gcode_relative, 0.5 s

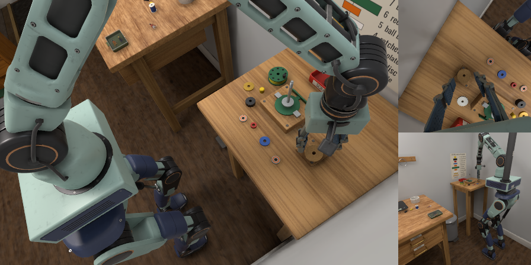R 518 -227 882, 0 0 -100, -78 62 0, 56. Base. Camera 246 -355 1479, 8 48 -87, 85 -49 -19

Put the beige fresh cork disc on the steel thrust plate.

G91 G1 X-0.5 Y-2.2 Z-11.7 A0.0 B0.0 C0.5 S55.7
